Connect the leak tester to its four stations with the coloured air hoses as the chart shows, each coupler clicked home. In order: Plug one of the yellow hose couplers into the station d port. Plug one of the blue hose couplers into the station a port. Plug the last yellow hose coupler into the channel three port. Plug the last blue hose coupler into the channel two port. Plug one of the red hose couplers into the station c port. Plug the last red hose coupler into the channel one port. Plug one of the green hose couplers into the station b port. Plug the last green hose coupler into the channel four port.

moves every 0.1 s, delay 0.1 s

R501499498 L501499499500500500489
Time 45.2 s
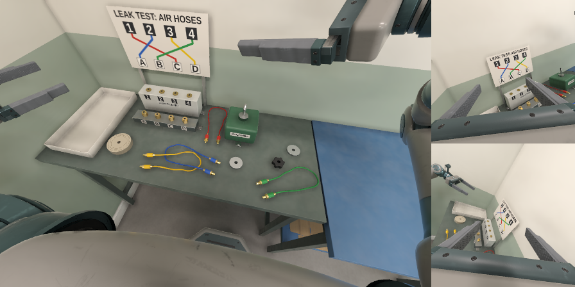C555 R521528336432529567554459573128e623570309 L386569356557507582581511443128e360618236

L504501498498500502500
L508504497496500505467
L515510495492500510500
L522515494487500515476
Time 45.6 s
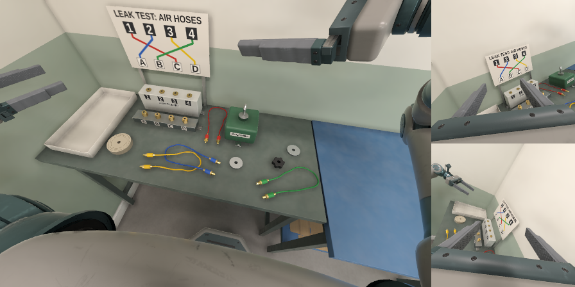C555 R521528335432529567554459573128e623569309 L387570356556512582581513443095e358616235

L528521492483500521500
L533526490480501525481
L537529488478502527500
L539531487478503529487
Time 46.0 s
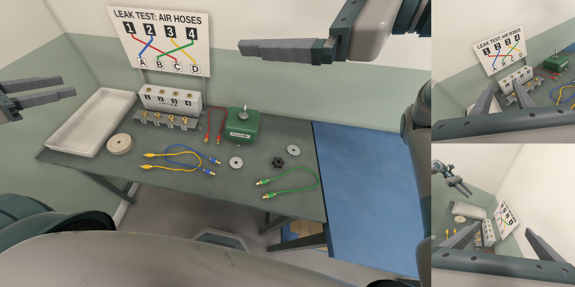C555 R521528335432529567554459573128e623569309 L397578354550541576577520439052e349601235

L539531486478505530500
L539531485479507530496
L539532485479509530500
L540532484480511529500
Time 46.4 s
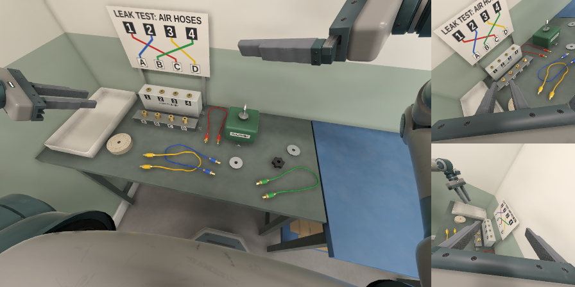C555 R521528335432529567554459573128e623569309 L409588349537570561565528429035e340580248

L540532484480513529500
L540533483481514529500
L540534483481515528500
L539535483482516528500
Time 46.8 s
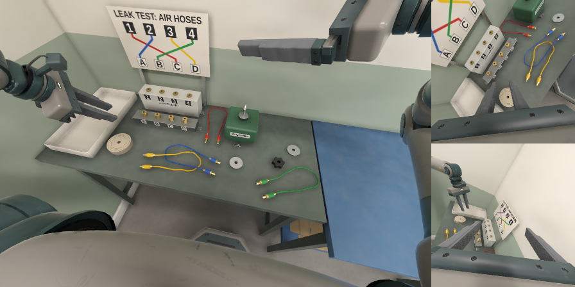C555 R521528335432529567554459573128e623569309 L421599345518590540545529415035e339555273

L538535484483516527500e545420602
L537536485484515527500e557434605
L536538485485514526500e573449606
L534541486485513526500e585463604
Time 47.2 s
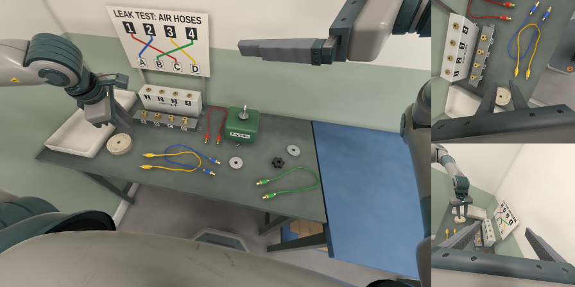C555 R521528335432529567555459573128e623569309 L432610340495597522523523405035e354532304

L532543487485513526500
L524545488485512525500e599481586
L516544489485511523500e593488570
L507538492487509518500e575492549
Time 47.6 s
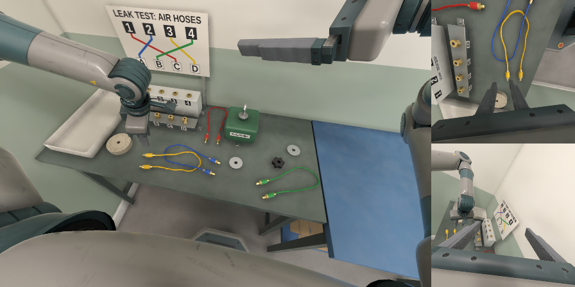C555 R521528335432529567555459573128e622569308 L440626336468594507503508400035e383524332

R500499498 L501530494489506513500e555495532
L498519496e533496517
L498510498496502503500
hold
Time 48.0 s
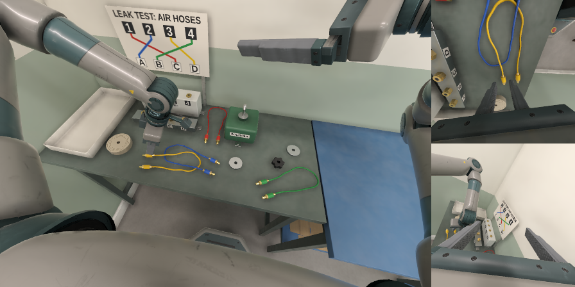C555 R521528335432529567554459573128e622569308 L440632336460592501499501400035e397523340

hold
L500499499
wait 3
L500499498
L501498498
hold
hold
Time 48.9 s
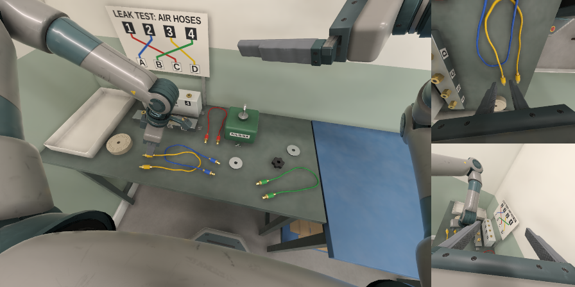C555 R521528335432529567554459573128e622569308 L440632335460592501499500400035e398522340

L500499498
hold
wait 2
L497506499
L494513499e502502502
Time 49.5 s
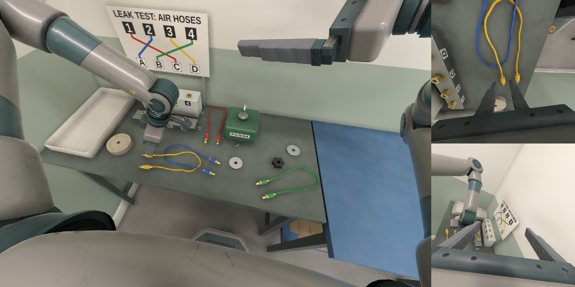C555 R521528335432529567554459573128e622569308 L440632335460592501499500400035e398522340

L489523499e506502504
L487529500500500499500e509499504
L487529499e511499505
L489524499e512499505
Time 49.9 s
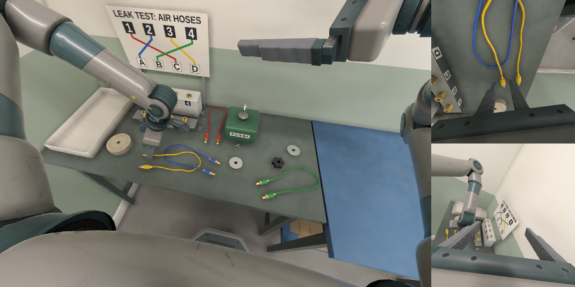C555 R521528335432529567554459573128e622569308 L437639335460592501499500400035e400523341

L492515499e510499504
Le506500502
hold
L500500499500500500466
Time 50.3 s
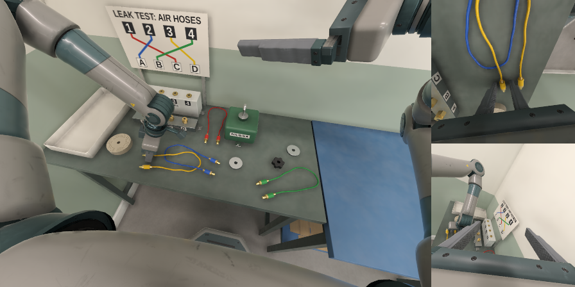C555 R521528335432529567554459573128e622569308 L434644335460592501499500400035e402522342

hold
hold
hold
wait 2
L502491500501500499500
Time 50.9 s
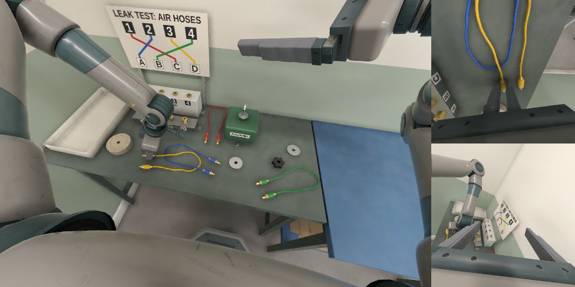C555 R521528335432529567554459573128e622569308 L434644335460592500499500400015e402522342

L503481501503499497500
L502468503507496493500
L497458505511493489500
L487458507514489484500
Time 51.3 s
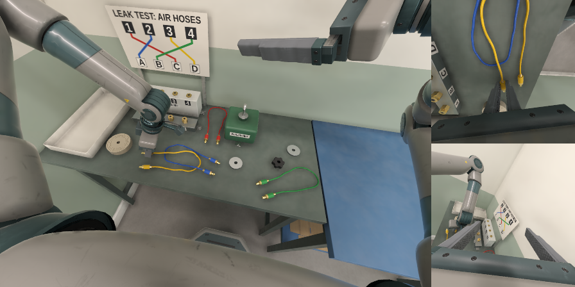C555 R521528335432529567554459573128e622569308 L435637336466594505502505400015e395516337

L478463508516486480500e411491431
L471474508517484477500e406502419
L469482508517484476500e410513412
L475488507515485476500e422523414
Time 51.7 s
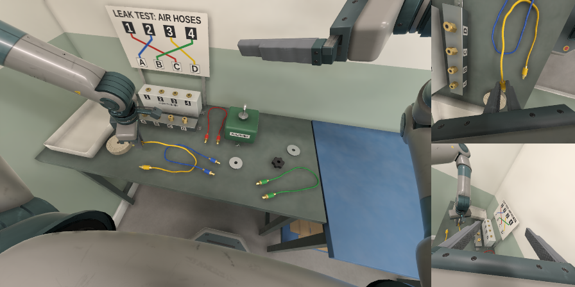C555 R521528335432529567554459573128e622569308 L427627339486598517520520404015e367515313

L482490507514486477500e432540418
L489492507512487479500e442558425
L495494507510490483500e455565439
L499495506508492486500e466571450
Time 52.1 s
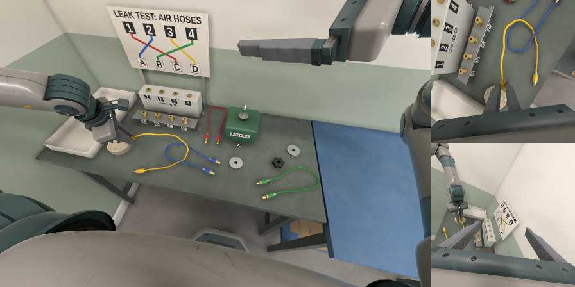C555 R521528335432529567554459573128e623569309 L422625342506595530539525411015e346530288

L502496505506493489500e475585459
L505496504505494489500e485602463
L505497504505495489500e494610464
L507496505506493486500e504608464
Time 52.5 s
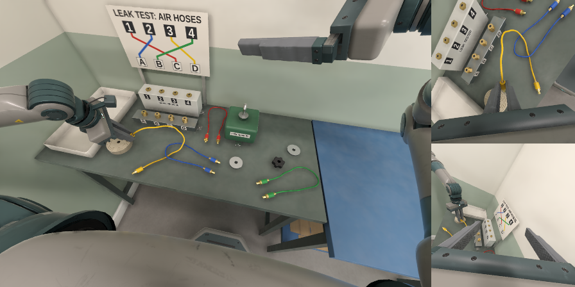C555 R521528335432529567554459573128e623569309 L424623344518591537549524416015e340560275

L511495508508490481500e512601461
L519493512510487475500e521600459
L526492515512486472500e528594461
L535490519513486470500e534587469
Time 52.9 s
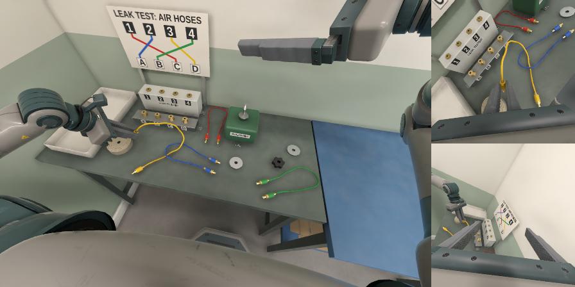C555 R521528335432529567554459573128e623569309 L428623347532582547562519424015e345591263

L544488524513487469500
L553485530513489472500
L560482535513492478500
L563483539513494484500
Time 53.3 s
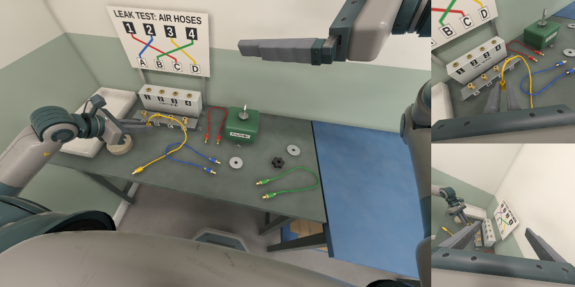C555 R521528335432529567554459573128e623569309 L442619356547563561575507435015e357614261

L565488543513496489500
L560499543512497490500
L550512541510497489500
L538520534508498489500
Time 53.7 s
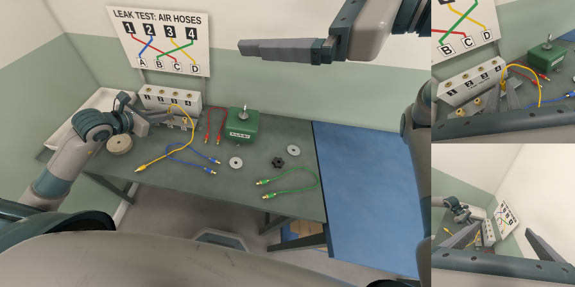C555 R521528335432529567554459573128e622569308 L461618369551549570579505439015e374630273

L525522526506498490500
L515518516504499492500
hold
L502505503
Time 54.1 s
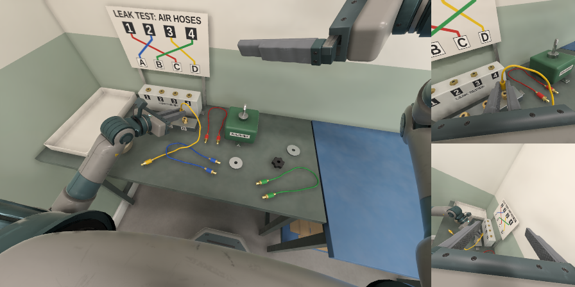C555 R521528335432529567554459573128e622569309 L467624376555541573580501440015e384639270

hold
hold
hold
hold
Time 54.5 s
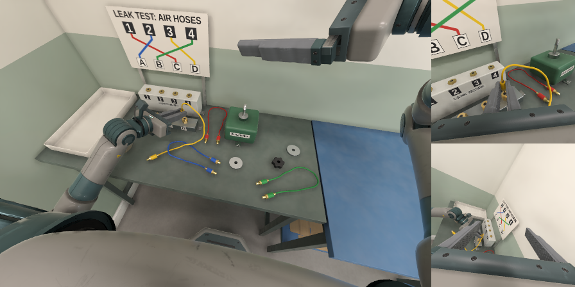C555 R521528335432529567554459573128e622569309 L467624377555540573580500440015e384639269

hold
hold
hold
hold
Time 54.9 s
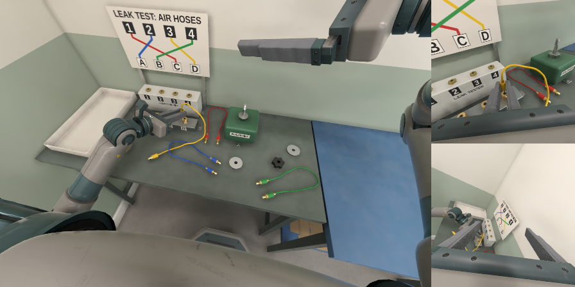C555 R521528335432529567554459573128e622569309 L467625377555540573580500440015e384639269

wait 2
L501500499
L501505499
L501511499499499500500
L500515499
L500517499
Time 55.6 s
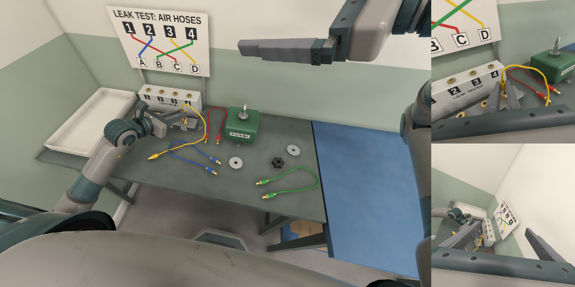C555 R521528335432529567554459573128e622569309 L467627377554541573580500441015e385640268

L500517499500500501500
L500519498498500502500
L500519499497500502500
L500519499495500503500
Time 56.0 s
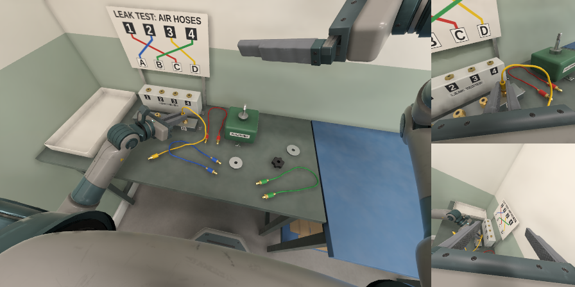C555 R521528335432529567554459573128e622570309 L467629377554538575581501441015e386641266

L500518499
L500516499
L500514499
hold
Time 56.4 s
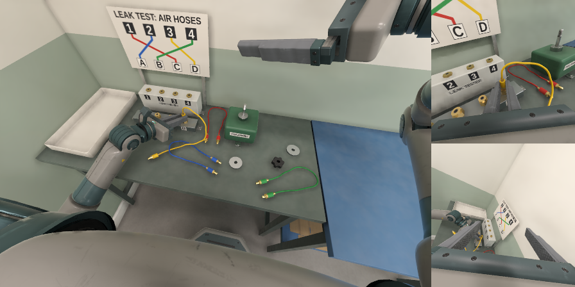C555 R521528336432529567554459573128e622570309 L467632377554541574581500441015e386641266

L500512498
hold
hold
L500507498
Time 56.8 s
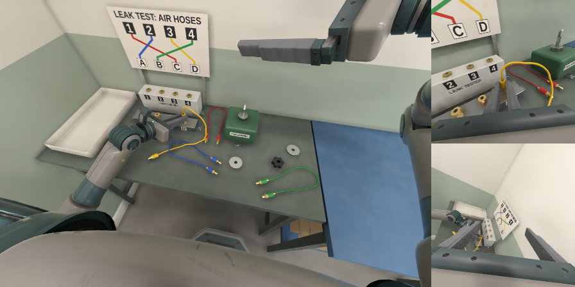C555 R521528336432529567554459573128e622570309 L467632377554540574581500441015e386641266

L500503498496500503519
hold
L500497500
hold
